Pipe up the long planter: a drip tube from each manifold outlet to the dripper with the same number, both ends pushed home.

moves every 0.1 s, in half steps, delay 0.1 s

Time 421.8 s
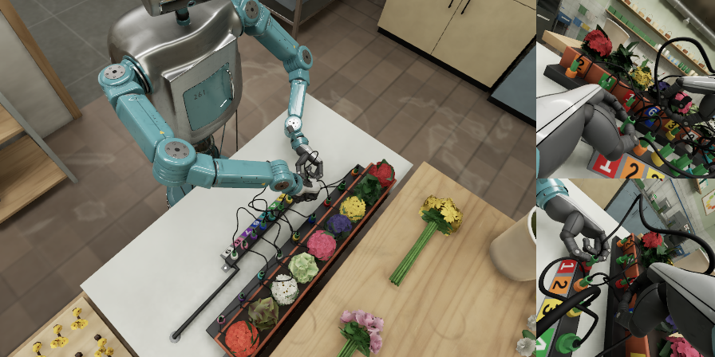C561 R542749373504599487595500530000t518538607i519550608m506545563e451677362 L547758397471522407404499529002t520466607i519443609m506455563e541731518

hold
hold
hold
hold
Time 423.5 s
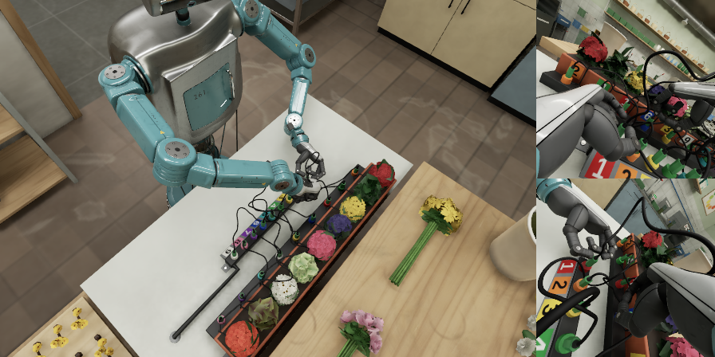C561 R543749373504599487595500530000t518538607i519550608m506545563e451676362 L546753396472522407404500529009t518470606i518436608m506457571e544728517

Lt499497500i500503500
Lt499495500i500505500
L502502500500502500500i500505500
Lt500497500i500505500
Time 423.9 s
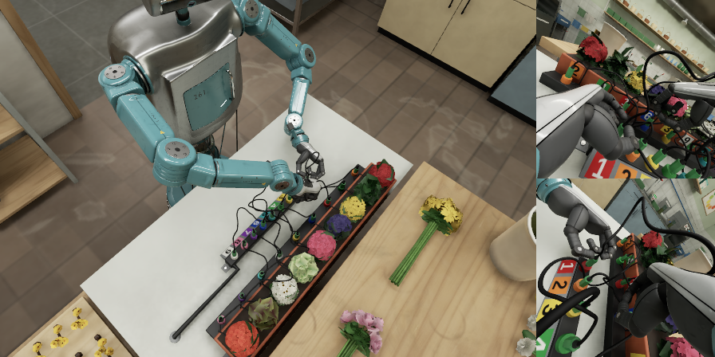C561 R543749373504599487595500530000t518538607i519550608m506545563e451677362 L546753396471522407404500529004t517467607i518439608m506457574e544728517

Li500505500
Lt500498500i500505500
Lt500498500i501505500
L498506500t500497500i501505500
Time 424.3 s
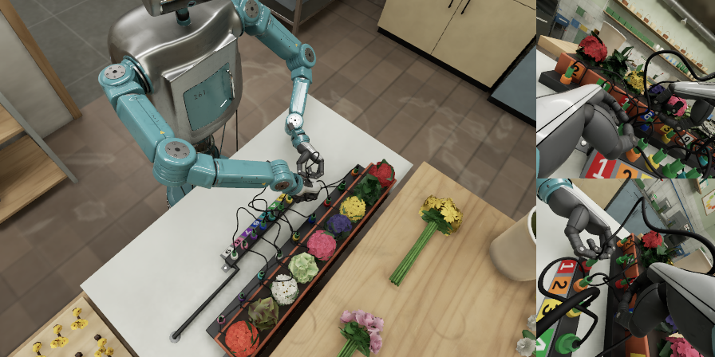C561 R543749373504599487595500530000t518538607i519550608m506545563e451677362 L547754396471522407405500530000t517464607i519445608m506457574e544728517

L496512499t500501499i500501499
L496520501t501491494i502510493m500500499
L497528504t502481487i504518486m500500497
L499534506t503474483i506524481
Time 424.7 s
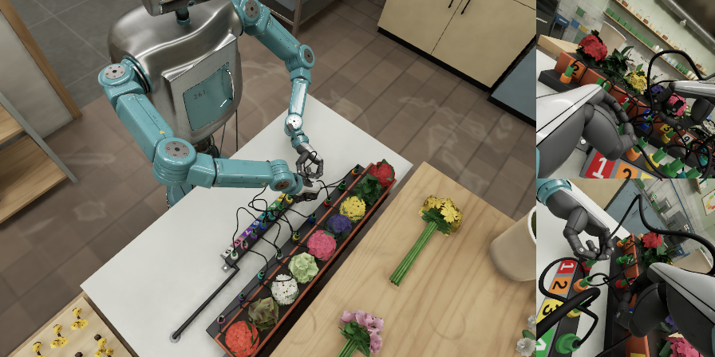C561 R542749374504599487595500530000t518538607i519550608m506545563e451676362 L546754396471521407405501530000t519464606i519447608m506457574e543729517

L497540508504500501500t502475483m500500497
L495540507t502477484m500500497
L495542507m500500497
Lm500500497
